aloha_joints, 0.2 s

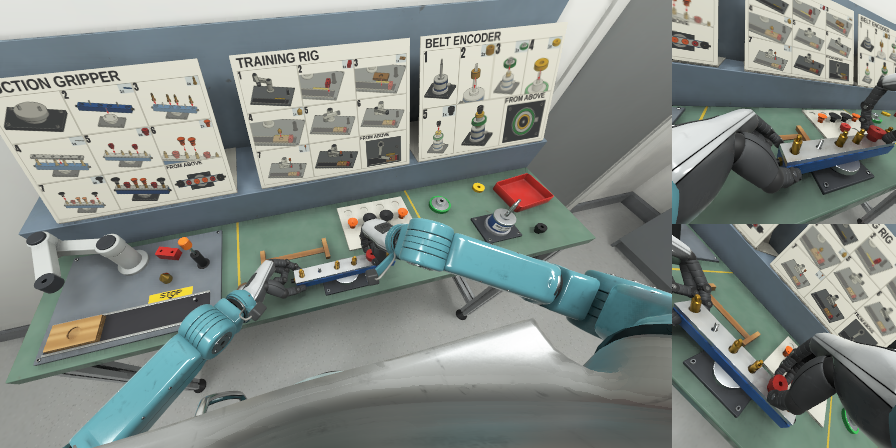R joints 18 44 -48 130 10 -79 55, 369 -171 86, 0 1 -100, 99 12 0, 20, tips 15 28 124, 21 64 126, 4 63 125. L joints 5 28 -45 107 18 -27 68, 367 4 45, 0 -79 -62, -100 -1 1, 17, tips 15 -26 124, 14 -70 125, 6 -45 63. Torso joints 419. Base. Head -14 54. Camera 106 -18 615, 56 -14 -81, -25 -97 0
[0.086, 0.489, -0.794, 1.863, 0.308, -0.474, 1.194, 0.17, 0.015, -0.026, 0.124, 0.014, -0.070, 0.125, 0.006, -0.045, 0.063, 0.308, 0.764, -0.846, 2.269, 0.179, -1.374, 0.953, 0.21, 0.015, 0.028, 0.124, 0.021, 0.064, 0.126, 0.004, 0.063, 0.125, 0.419, 0.000, 0.000, 0.000, -0.250, 0.950]

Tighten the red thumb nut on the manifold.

[0.085, 0.490, -0.794, 1.865, 0.309, -0.475, 1.194, 0.01, 0.018, -0.061, 0.110, 0.021, -0.033, 0.109, 0.006, -0.045, 0.063, 0.275, 0.596, -0.835, 2.252, -0.029, -1.654, 1.160, 0.05, 0.017, 0.035, 0.123, 0.021, 0.057, 0.124, 0.004, 0.060, 0.124, 0.418, 0.000, 0.000, 0.000, -0.251, 0.950]
